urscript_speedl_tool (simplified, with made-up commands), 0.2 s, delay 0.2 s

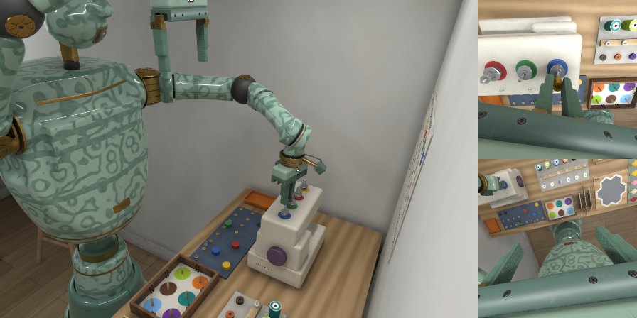R -101 135 669, 5 100 -3, -50 0 -87, 110. L 165 555 813, 0 100 -1, -70 -1 -72, 13. Base. Camera 847, 2 46 89, 100 -4 0

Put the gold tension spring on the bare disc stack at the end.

right: speedl(in_tool([0.000, 0.000, 0.000, 0.00, 0.00, 0.00]), a=5)
right: rq_move(0)
left: speedl(in_tool([0.000, 0.001, 0.020, 0.00, 0.00, 0.00]), a=5)
left: rq_move(233)
set_base([0.000, 0.000, 0.00])
